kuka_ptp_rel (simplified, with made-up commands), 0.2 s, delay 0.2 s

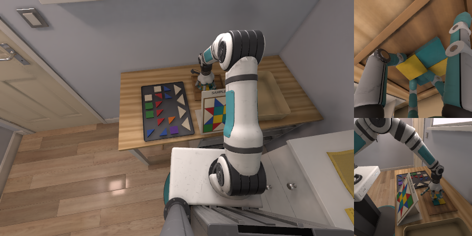R joints -5 50 88 -15 43 100, 661 11 31, 2 -18 -98, 11 -98 18, 53, tips 0 -34 147, 105 -34 136, 20 28 147, -20 28 147, -104 -34 136. Torso joints 672. Base. Camera 7 190 818, 46 2 -89, 4 -100 0

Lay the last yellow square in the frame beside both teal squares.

GRIP(55.6)
SET_thumb({thumb_x 0.0, thumb_y -1.0, thumb_z 0.0})
SET_middle({middle_x 0.5, middle_y 1.0, middle_z 0.0})
SET_ring({ring_x -0.5, ring_y 0.9, ring_z 0.0})
